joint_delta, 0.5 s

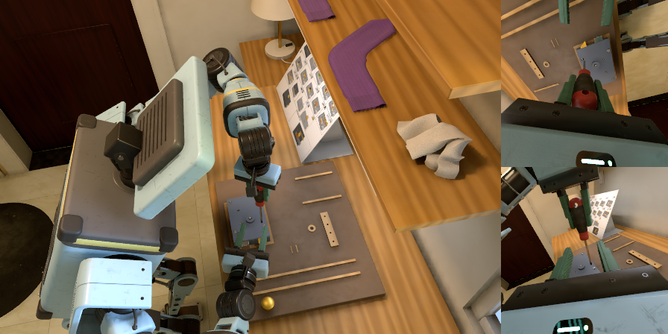R joints 93 71 -78 144 -141 2 -145, 388 -79 206, 33 94 -6, 94 -33 0, 46. L joints 145 16 -92 103 115 -91 -34, 418 15 232, 0 1 -100, -87 50 1, 33. Torso joints 358. Base. Camera 370 -632 1152, 3 63 -78, 99 -14 -7

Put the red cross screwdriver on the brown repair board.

L506499490497500507595488
